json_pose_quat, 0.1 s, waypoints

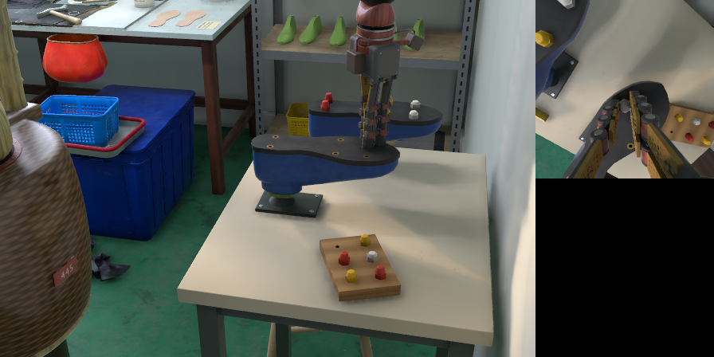R 605 413 155, 0 0 -100, 74 -67 0, 16. Camera 907 -718 697, -36 80 -48, 92 40 -3
{"arm": {"position": [0.605, 0.413, 0.155], "rotation": [0.002, 0.915, 0.404, -0.002], "gripper": 0.016}}

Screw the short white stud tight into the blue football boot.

{"arm": {"position": [0.605, 0.414, 0.156], "rotation": [0.004, 0.914, 0.406, 0.001], "gripper": 0.000}}
